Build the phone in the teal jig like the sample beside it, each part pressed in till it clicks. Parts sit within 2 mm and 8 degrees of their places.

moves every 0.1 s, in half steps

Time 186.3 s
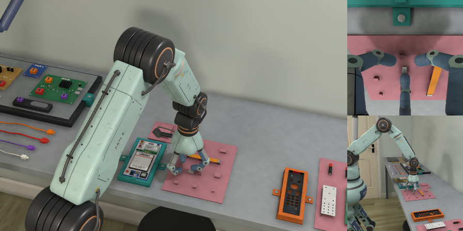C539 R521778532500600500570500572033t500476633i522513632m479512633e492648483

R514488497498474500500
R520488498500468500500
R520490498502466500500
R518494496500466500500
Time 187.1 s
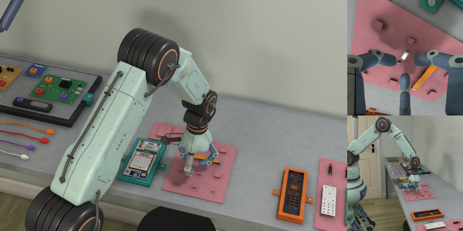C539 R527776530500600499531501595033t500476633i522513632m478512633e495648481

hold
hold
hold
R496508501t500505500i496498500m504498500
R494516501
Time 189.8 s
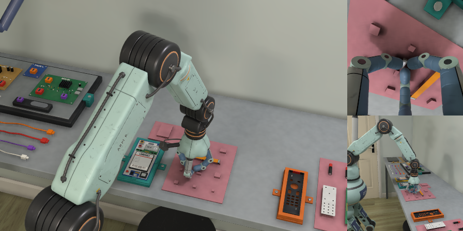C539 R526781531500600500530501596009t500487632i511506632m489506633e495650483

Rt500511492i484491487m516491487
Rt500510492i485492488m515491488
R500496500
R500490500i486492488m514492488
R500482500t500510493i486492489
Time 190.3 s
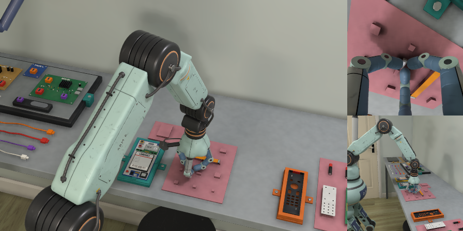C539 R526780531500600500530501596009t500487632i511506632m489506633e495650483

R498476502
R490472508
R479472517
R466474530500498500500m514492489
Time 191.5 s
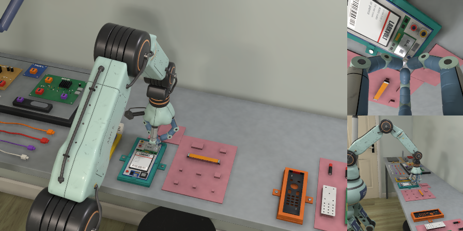C539 R499771554501600499527501596009t500487632i511506632m489506633e480650491

R472514523
R485514514
R493510506502498500500
Ri486492489m514492489
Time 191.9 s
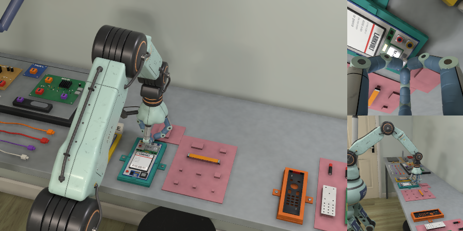C539 R495774557500600499526501596009t500487632i511506632m489506633e479653494

R500502500500500500500
hold
hold
R500508500
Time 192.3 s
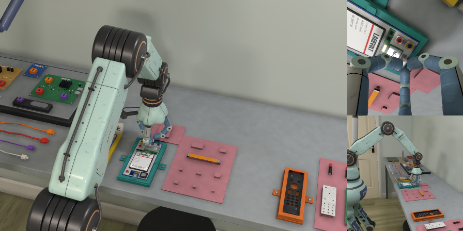C539 R495774557500600499526501596009t500487633i511506632m489506633e479653494

R500514500
R500514500
R500510500
R500508500
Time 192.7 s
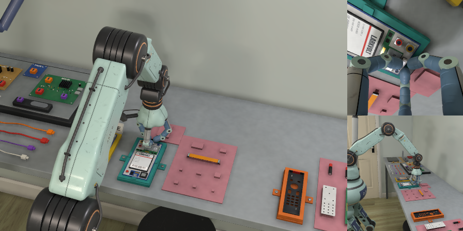C539 R495777557500600499526501596009t500487633i511506632m489506633e479655495

R500508500
R500508500
R500512500
R500516500t500511492i485492488m515492487
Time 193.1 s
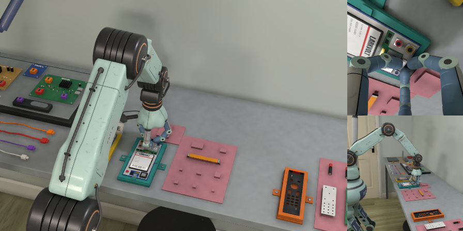C539 R495778557500600500526500596009t500487632i511506632m489506632e479655495

R500518500t500512491i484491486m517491486
R500518500t500515490i481490484m519490483
Rt500516488i478488480m522488480
Rt500518487i477487478m523487478
Rt500518486i476487477m524487477
R500516500t500514490i481489484m519489484
R500508500t500505497i493496495m507496495
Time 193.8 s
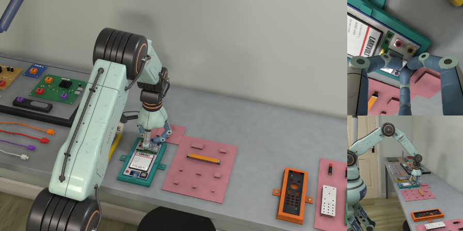C539 R495778557500600500526500596010t500487632i511506632m489506632e479656495

R500500500t500499500i501500500m499500500
R500498500t500497500i503502500m497502500
Rt500494500i505503500m495503500
R504490499t500489501i510506501m490506501
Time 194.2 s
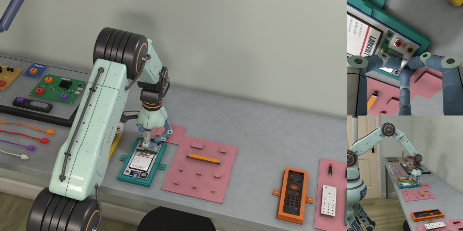C539 R495778557500600499526501596017t500483632i514508632m486508632e479655495

R508480498
R523470493
R544466486i503502500m497502500
R570472476
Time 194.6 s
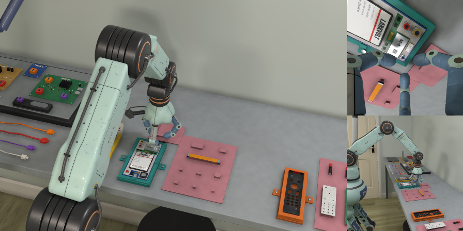C539 R502771555500600499526501597033t500475632i521512633m479512633e481652492

R591482469
R601492467
R601500467
R591508469
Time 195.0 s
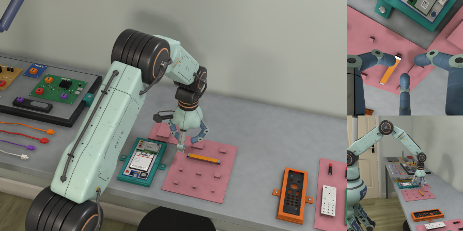C539 R523770548499600499526501596034t500475633i522512632m478512633e490652488

R578512474
R560514483
R542516486
R525514492
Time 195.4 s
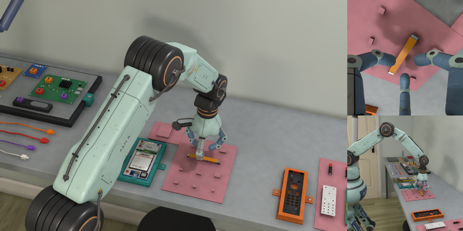C539 R535773544500600499526501596034t500475633i522512632m478512633e497656487

R511512495
hold
hold
hold
R498508500
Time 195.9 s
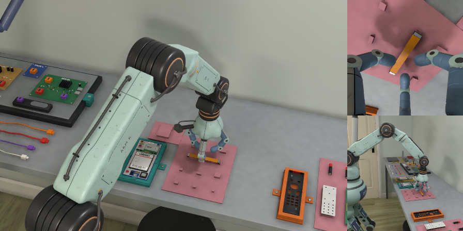C539 R536774544500600499526501596034t500475633i522512632m478512633e498657487

R498518500
R500522500
R500520500
R500514500
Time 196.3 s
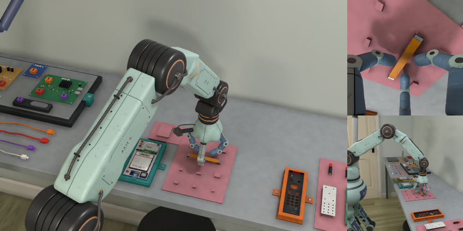C539 R536778544500600499526501596034t500475633i522512632m478512633e499659488

R500508500
hold
hold
hold
Rt500512500i490495500m510495500
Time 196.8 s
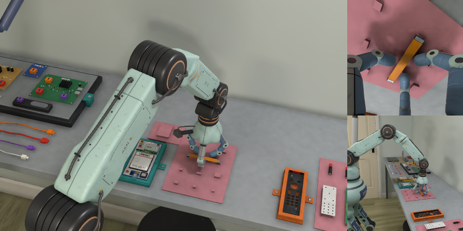C539 R536779544500600499526501596034t500475633i522512632m478512633e499659488

Rt500503499i497499499m503499499
Rt500505500i497498500m503498500
Rt500503500i496498500m504497500
Rt500502501i496498501m504498501
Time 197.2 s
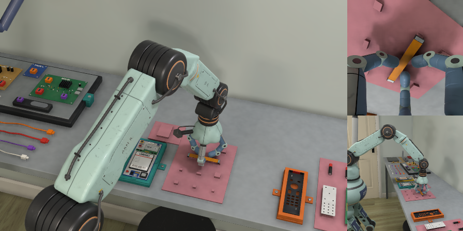C539 R536779544500600499526501596023t500481632i517510632m483510632e499659488

Rt500503500i496498500m504498500
Rt500500499i499499499m501500499
Rt500502499i497498498m503498498
Rt500502499
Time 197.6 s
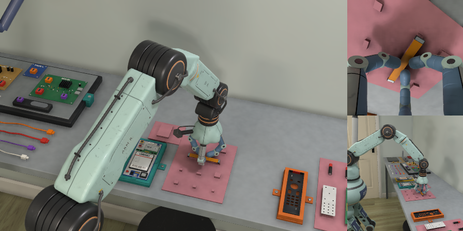C539 R536779544500600499526501596015t500484632i513508632m487508632e499659488

hold
R500498500
R500494500t500502499
R496488499502504500500m502499499
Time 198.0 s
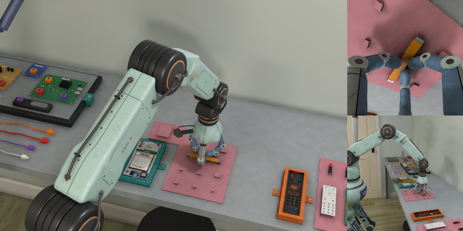C539 R536779544500600499526501596013t500484632i512507632m488507632e499659488

R491480498502514500500
R483476498500524500500
R470474496498532500500
R462476494500536500500
